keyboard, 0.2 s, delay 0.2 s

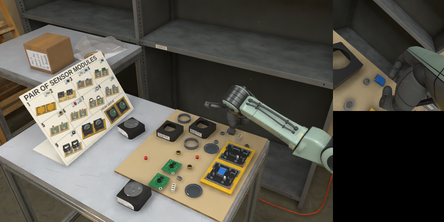R 242 785 973, 1 100 3, 43 -3 90, 11, tips 22 35 129, 23 78 130, 8 53 89, -14 48 79. Base. Camera 829, -2 58 82, 100 3 0

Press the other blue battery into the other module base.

> d1 f3 w2 e1 x1
